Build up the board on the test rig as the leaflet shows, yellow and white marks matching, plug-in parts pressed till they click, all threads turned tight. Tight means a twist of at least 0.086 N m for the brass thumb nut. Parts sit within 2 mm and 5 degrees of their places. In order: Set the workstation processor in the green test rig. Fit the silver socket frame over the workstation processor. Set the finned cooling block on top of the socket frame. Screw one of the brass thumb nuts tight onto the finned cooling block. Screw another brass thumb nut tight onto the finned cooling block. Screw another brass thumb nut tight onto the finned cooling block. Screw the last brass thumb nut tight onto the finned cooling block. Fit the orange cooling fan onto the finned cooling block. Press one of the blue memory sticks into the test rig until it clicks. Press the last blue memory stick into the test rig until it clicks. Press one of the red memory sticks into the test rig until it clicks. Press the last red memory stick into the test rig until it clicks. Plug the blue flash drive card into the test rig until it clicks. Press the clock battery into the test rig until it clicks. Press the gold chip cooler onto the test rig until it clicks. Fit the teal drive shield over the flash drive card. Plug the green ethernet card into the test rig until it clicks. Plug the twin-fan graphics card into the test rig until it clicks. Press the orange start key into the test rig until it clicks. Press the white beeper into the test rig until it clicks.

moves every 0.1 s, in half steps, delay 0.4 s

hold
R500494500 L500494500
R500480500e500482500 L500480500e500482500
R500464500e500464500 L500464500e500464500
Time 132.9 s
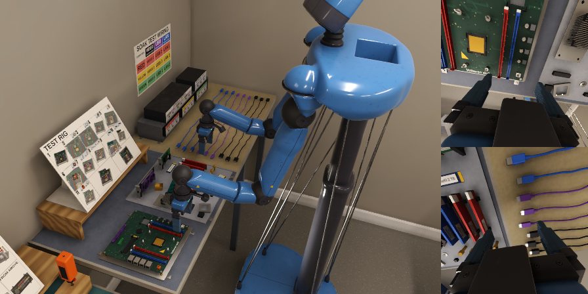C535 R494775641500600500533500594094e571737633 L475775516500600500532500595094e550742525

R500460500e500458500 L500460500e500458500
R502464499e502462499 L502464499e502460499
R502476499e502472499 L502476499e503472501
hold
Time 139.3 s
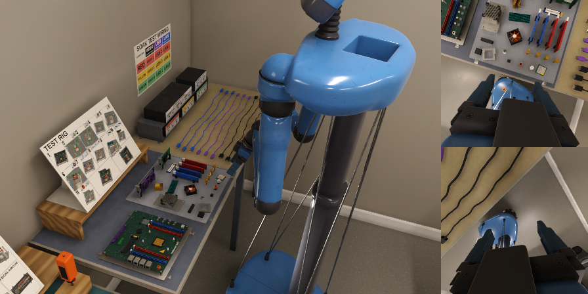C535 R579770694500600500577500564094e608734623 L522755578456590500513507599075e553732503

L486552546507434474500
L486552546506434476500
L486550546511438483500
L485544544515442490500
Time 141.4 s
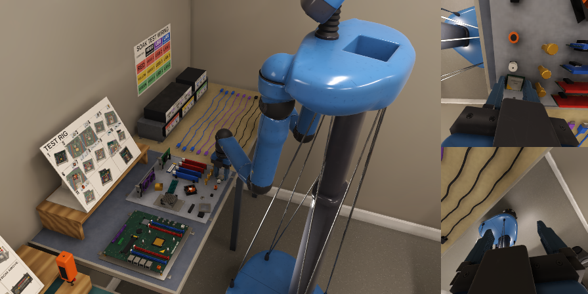C535 R579770694500600500577500564094e608734623 L514790604500600500412499547040e549734532

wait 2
L500498500500500500497
hold
L500500500500500500497
hold
L500500500500500500497
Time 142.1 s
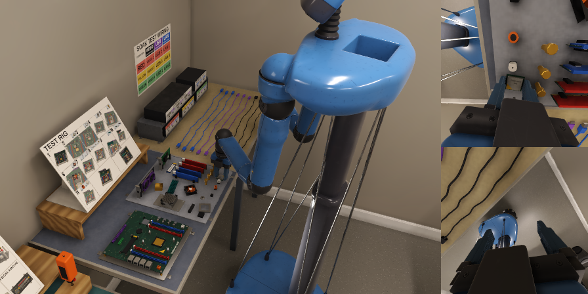C535 R579770694500600500577500564094e608734623 L514790604500600500412499547034e549734532

hold
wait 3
L499476498
L496450491500504500500
L478446459500516500500
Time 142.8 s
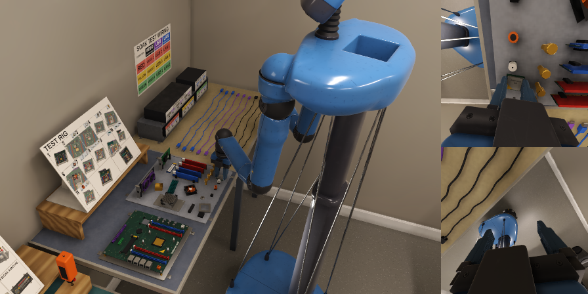C535 R579770694500600500577500564094e608734623 L514790604500600500412499547031e548734532

L458456424500526500500
L445472403500536500500
L441484392500542500500
L439492386498542501500
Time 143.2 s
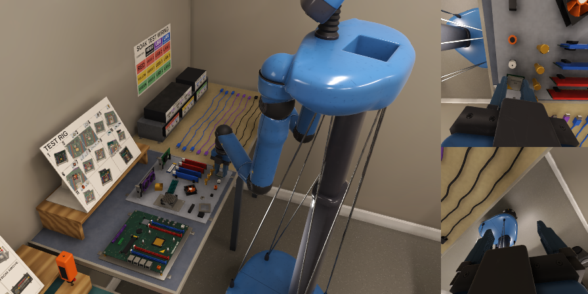C535 R579770695500600500577500564094e608734623 L511782600499600500414499551031e549734530

L437496387498544501500
L436498390498544501500
L437498387498542501500
L437498387499542503500
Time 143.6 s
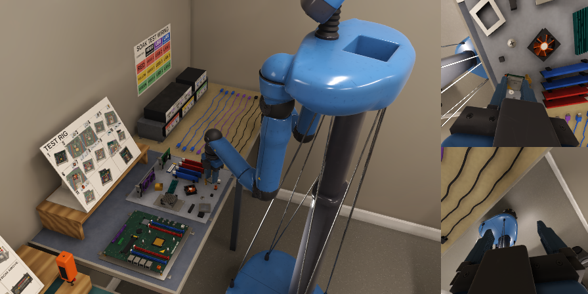C535 R579770694500600500577500564094e608734623 L499777577500600501433499574031e555735522

L435498388497544503500
L435498388496544501500
L437498387498542501500
L437498387498542501500
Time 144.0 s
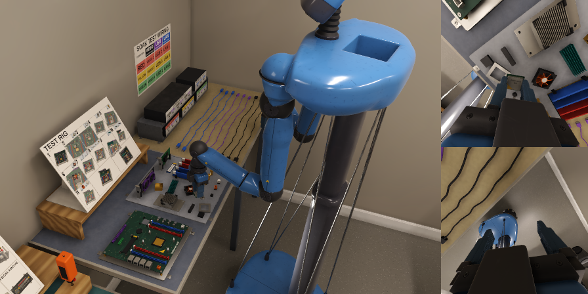C535 R579770694500600500577500564094e608734623 L487777556501600501457499590031e557734522

L437498387496544501500
L438498389498542501500
L440500395498540501500
L448502409498536501500
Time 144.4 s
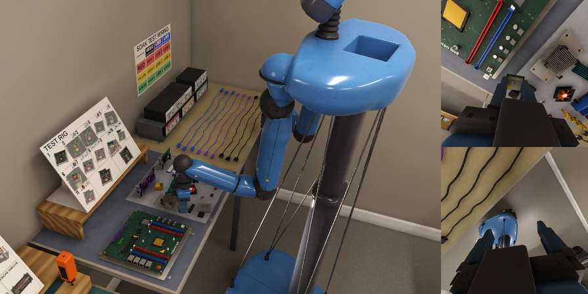C535 R579770694500600500577500564094e608734623 L471776528500600501492499600031e549735525

L458504424498530501500
L471512447498520501500
L482518470498510501500
L493514488498504501500
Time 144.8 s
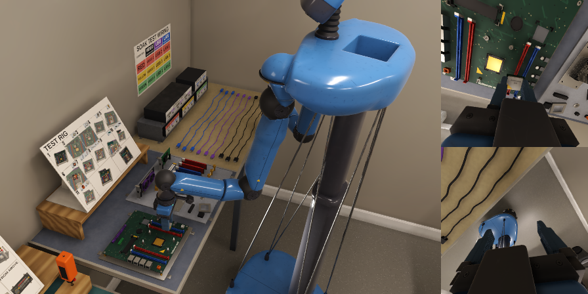C535 R579770694500600500577500564094e608734623 L458776506500600501523499597031e535733521

L499504496
hold
hold
hold
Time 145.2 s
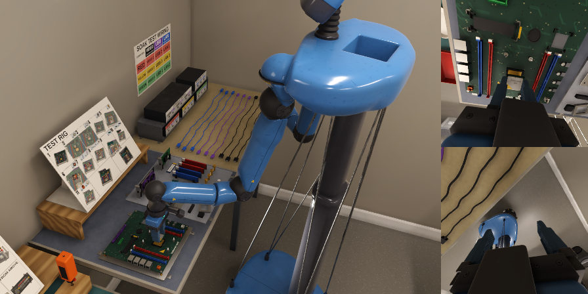C535 R579770694500600500577500564094e608734623 L454779498500600501532499595031e530732519

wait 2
L500512500
L499526503
L499526503
L500518500
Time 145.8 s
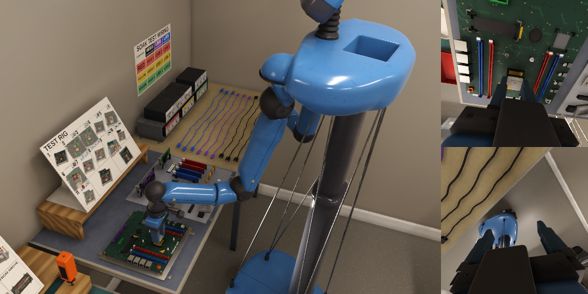C535 R579770694500600500577500564094e608734623 L454779498500600500532500595031e530732519

L502510499
hold
hold
L500500500500500500507
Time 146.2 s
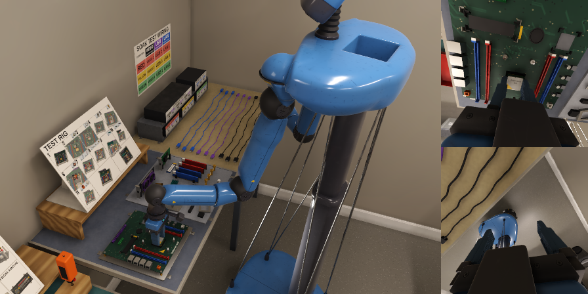C535 R579770694500600500577500564094e608734623 L454784498500600500532500595031e530732519

hold
hold
hold
hold
